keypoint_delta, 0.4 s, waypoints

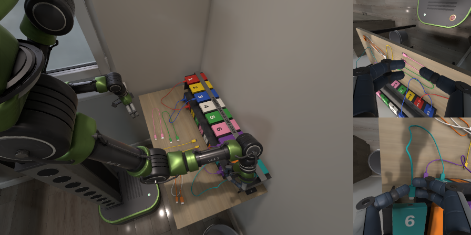R 250 781 214, -21 98 4, -46 -14 88, 5, tips 0 -13 129, 12 8 131, -12 11 131. L -224 793 571, 40 82 -42, -27 54 80, 25, tips 0 22 130, 12 -20 130, -12 -21 131. Base. Camera 910, 1 82 58, 100 -1 0

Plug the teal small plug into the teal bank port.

R511499500494499509500499500t500503498i500497498m500497498 L500500500499503503501498496t500500500i500500500m500500500 B500500500
